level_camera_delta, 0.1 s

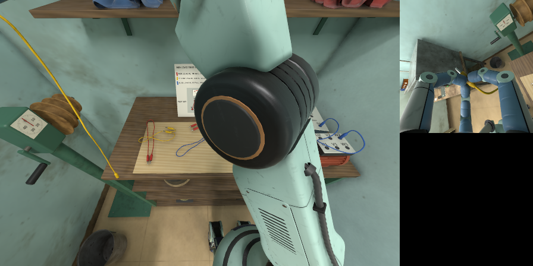R -311 30 227, -75 56 -35, 51 83 24, 7, tips 0 -8 130, 12 5 134, -12 5 133. Base. Camera 1521, 0 80 60, 100 0 0

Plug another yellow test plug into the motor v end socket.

R500500500500500500493t500500500i492498495m509498494 B500500500
